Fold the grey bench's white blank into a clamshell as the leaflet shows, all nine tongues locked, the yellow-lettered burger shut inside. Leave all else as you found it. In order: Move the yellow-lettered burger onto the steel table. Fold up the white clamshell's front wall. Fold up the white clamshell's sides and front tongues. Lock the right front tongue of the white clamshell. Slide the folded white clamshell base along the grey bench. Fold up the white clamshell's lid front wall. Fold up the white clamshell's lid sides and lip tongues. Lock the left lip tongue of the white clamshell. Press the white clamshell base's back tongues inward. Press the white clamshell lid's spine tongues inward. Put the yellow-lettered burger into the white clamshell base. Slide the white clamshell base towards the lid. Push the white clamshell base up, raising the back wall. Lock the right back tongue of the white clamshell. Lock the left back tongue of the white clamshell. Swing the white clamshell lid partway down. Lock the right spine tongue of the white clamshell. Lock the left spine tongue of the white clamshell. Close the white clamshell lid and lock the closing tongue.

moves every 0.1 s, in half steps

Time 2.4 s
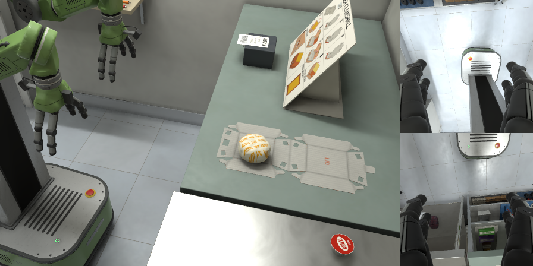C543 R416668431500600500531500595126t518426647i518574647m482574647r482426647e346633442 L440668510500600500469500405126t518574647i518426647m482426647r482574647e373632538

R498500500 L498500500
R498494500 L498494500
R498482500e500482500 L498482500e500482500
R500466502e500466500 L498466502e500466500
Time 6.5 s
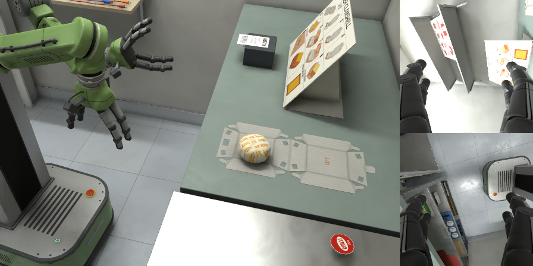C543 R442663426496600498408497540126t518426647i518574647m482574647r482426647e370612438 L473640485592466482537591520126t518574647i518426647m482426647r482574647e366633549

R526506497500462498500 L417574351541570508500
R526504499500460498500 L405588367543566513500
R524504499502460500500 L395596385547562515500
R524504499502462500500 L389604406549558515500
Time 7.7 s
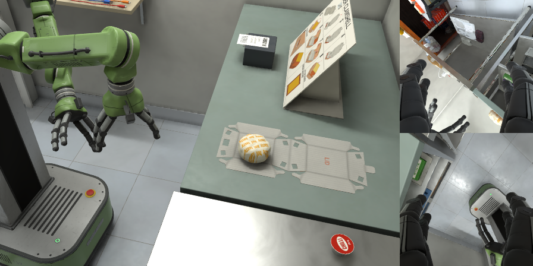C543 R459666424497600499407497462126t518426647i518574647m482574647r482426647e385608436 L418698448537547420552562559126t518574647i518426647m482426647r482574647e368631560

R522498500500468498500 L468546541543506490500
R522498500502470498500 L479534546540504486500
R520500500502470498500 L491522547536502484500
R518498500500472498500 L501510546530498481500
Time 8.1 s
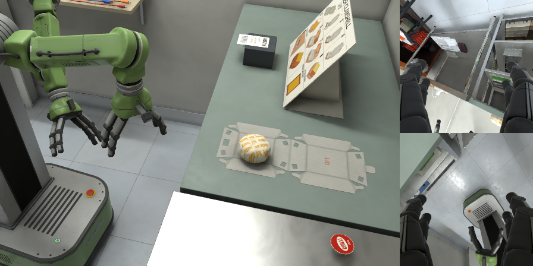C543 R465666424498600500420498440126t518426647i518574647m482574647r482426647e389606436 L413708459540567437560533573126t518574647i518426647m482426647r482574647e371631564

R518496500500474498500 L508498541526496479500
R516496500500474498500 L514488538523496476500
R516496500500474498500 L519480534519494476500
R514498499502478498500 L519474530515494475500
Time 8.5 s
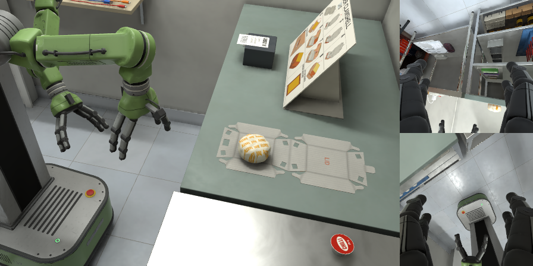C543 R469665424499600499433499425126t518426647i518574647m482574647r482426647e393605435 L416707467553568449561511578126t518574647i518426647m482426647r482574647e374630567

R512496499502480498500 L518468524510494477500
R506498499 L511478513506496485500
R502498500500496500500
hold
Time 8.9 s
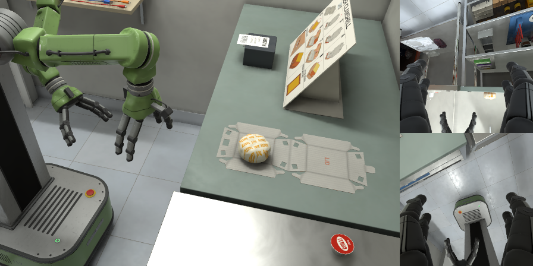C543 R471665424500600500441500420126t518426647i518574647m482574647r482426647e394604435 L419702471561564454560500580126t518574647i518426647m482426647r482574647e376629569

L498500500
hold
hold
R496498500
L496498500
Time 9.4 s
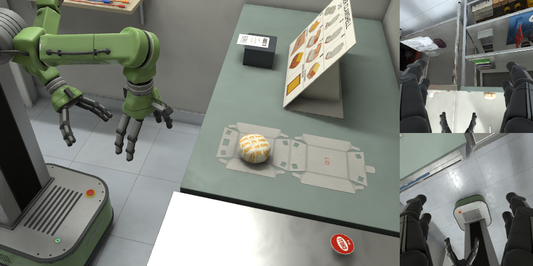C543 R471665424499600500441500420126t518426647i518574647m482574647r482426647e394604435 L419702471561564454560500580126t518574647i518426647m482426647r482574647e376629569

R496498500
hold
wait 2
B502498503
B510494510
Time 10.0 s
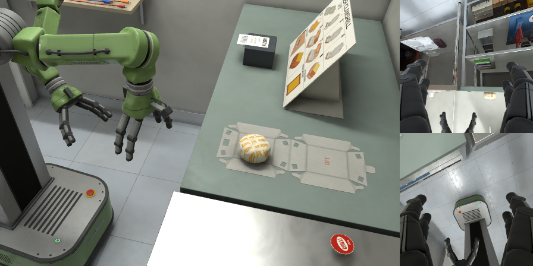C543 R471665424500600500441500419126t518426647i518574647m482574647r482426647e395604435 L419702471561564454559500580126t518574647i518426647m482426647r482574647e377629569

B521488521
B532481532
B541475541
B549472548
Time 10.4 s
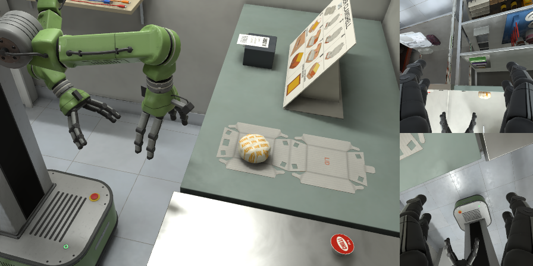C543 R485664425500600500448500415126t518426647i518574647m482574647r482426647e409604429 L429702467565564459552500585126t518574647i518426647m482426647r482574647e379629560

B555470553
B557468556
B556468556
B554470554
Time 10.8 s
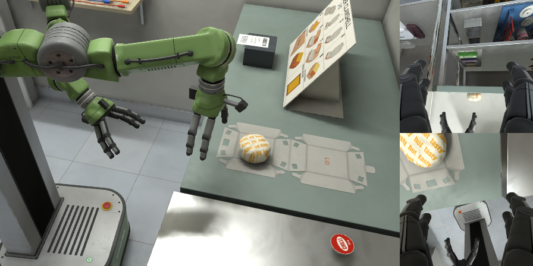C543 R514665428499600500462500407126t518426647i518574647m482574647r482426647e437604421 L453702461571564471538500592126t518574647i518426647m482426647r482574647e387629546

L496498504 B550473549
B542476542
B533480534
B523486524
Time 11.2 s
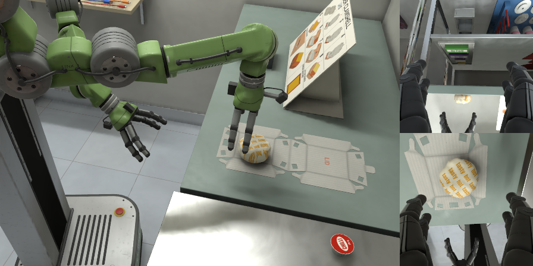C543 R534666434499600500473500404126t518426647i518574647m482574647r482426647e460604418 L469702460573565479527500596126t518574647i518426647m482426647r482574647e395629536

B512493512
hold
hold
hold
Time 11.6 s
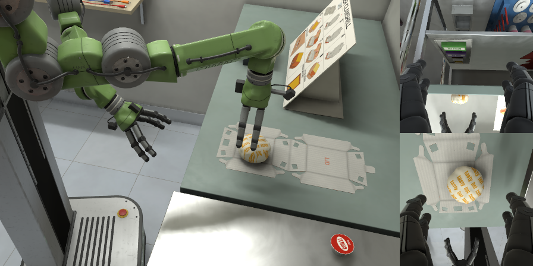C543 R539665437499600500476500403126t518426647i518574647m482574647r482426647e464604418 L473702460574564481524500597126t518574647i518426647m482426647r482574647e397629535

hold
hold
hold
hold
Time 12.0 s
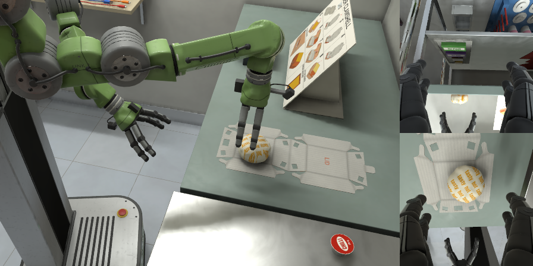C543 R539665437499600500476500403126t518426647i518574647m482574647r482426647e464604418 L473702460574564481524500597126t518574647i518426647m482426647r482574647e396629534

hold
hold
hold
B501500500
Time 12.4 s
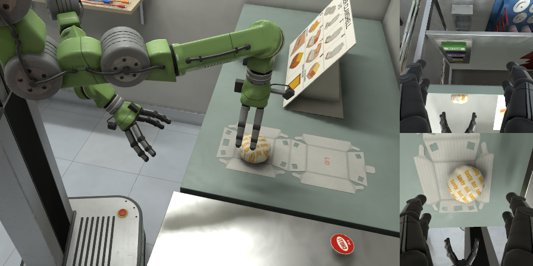C543 R539665437500600500476500403126t518426647i518574647m482574647r482426647e464604418 L473702460574564481524500597126t518574647i518426647m482426647r482574647e396629535

B506498500
B512496500
B514495500
hold
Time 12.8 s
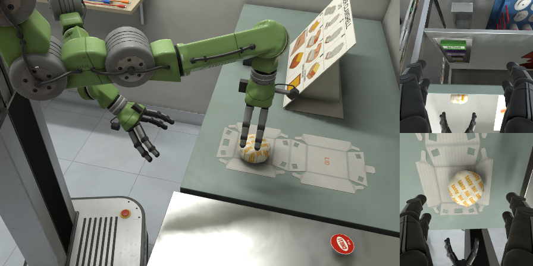C543 R542665436500600500476500403126t518426647i518574647m482574647r482426647e468604417 L477702460574564481524500597126t518574647i518426647m482426647r482574647e400629533

hold
hold
hold
hold
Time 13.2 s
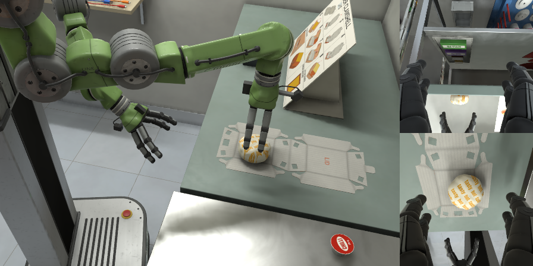C543 R543665436500600500476500403126t518426647i518574647m482574647r482426647e468604416 L477702459574564481524500597126t518574647i518426647m482426647r482574647e401629534

hold
hold
hold
hold
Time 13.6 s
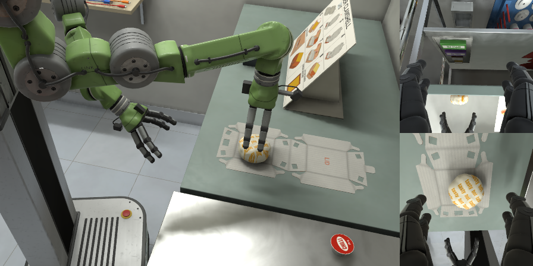C543 R544665436499600500476500403126t518426647i518574647m482574647r482426647e469604417 L478702459574564481524500597126t518574647i518426647m482426647r482574647e401629533

hold
R496516500t500501500i500499500m500499500r500501500
R498538500t500507500i500494500m500494500r500506500
R500558498t500507501i500496501m500496501r500504501
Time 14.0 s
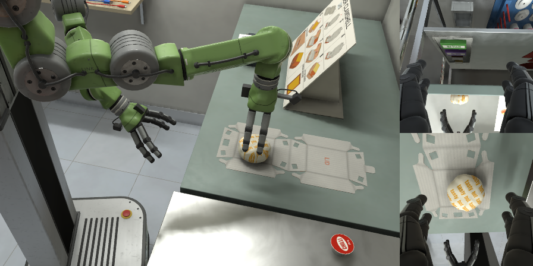C543 R543669436499600500476500403126t518429647i518571647m482571647r482429647e469605417 L477702459574564481524500597126t518574647i518426647m482426647r482574647e401629533

R502568498t500508502i500488503m500488503r500512503
R500568498t500499499i500499499m500499499r500501499
R498558500t500501499i500498499m500498499r500502499
R496544500i500500498m500500498r500500498
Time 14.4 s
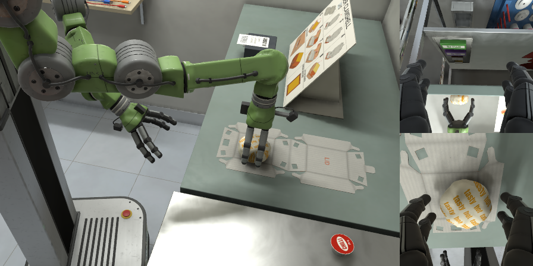C543 R544683436499600500476500403116t518433647i518565647m482565647r482435647e470611417 L478702459574564481524500597126t518574647i518426647m482426647r482574647e401629533

R496532500t500502500i500499500m500499500r500501500
R498516498t500512502i500482502m500482502r500518502
Rt500501500i500499500m500499500r500501500
Rt500505501i500493501m500493501r500507501
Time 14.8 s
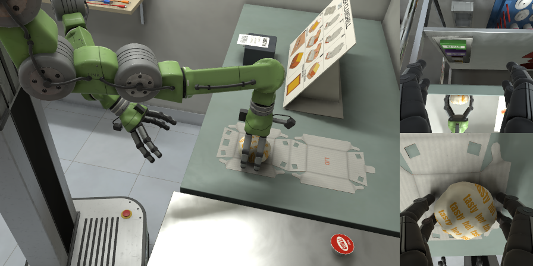C543 R544687435499600500476500403099t518441648i518556648m482556648r482444648e470613417 L478702459574564481524500597126t518574647i518426647m482426647r482574647e401629533

R498498500t500495498i500508498m500508498r500492498
Rt500499499i500502499m500502499r500498499
Rt500504499i500496499m500496499r500504499
Rt500512500i500490499m500490499r500510499
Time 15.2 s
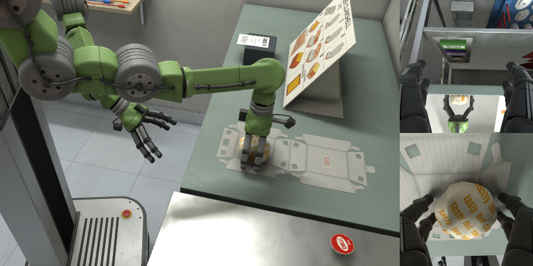C543 R544687436499600500476500403104t518439647i518559647m482559647r482441647e470613417 L478702459574564481524500597126t518574647i518426647m482426647r482574647e401629533

Rt500514500i500490500m500490500r500510500
Ri500489500m500489500r500511500
Ri500488500m500488500r500512500
Rt500503500i500496500m500496500r500504500
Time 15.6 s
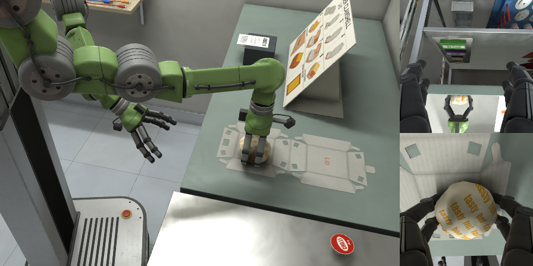C543 R544687436499600500476500403077t518453647i518545647m482545647r482455647e470613417 L478702459574564481524500597126t518574647i518426647m482426647r482574647e401629533

Rt500505500i500495500m500495500r500505500
Rt500499500i500499500m500499500r500501500
Rt500499500i500492499m500492499r500508499
Rt500502500i500490499m500490499r500510499
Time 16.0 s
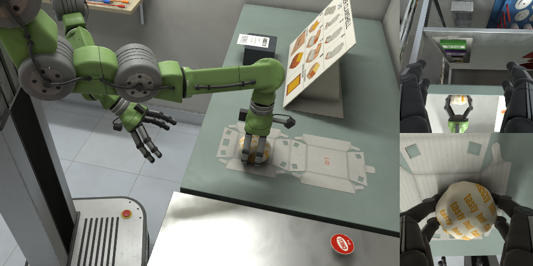C543 R544687436499600500476500403073t518453647i518542647m482542647r482458647e470613417 L478702459574564481524500597126t518574647i518426647m482426647r482574647e401629533

hold
Rt500505500i500492500m500492500r500508500
Rt500505499i500493499m500493499r500508499
Rt500505499i500493499m500493499
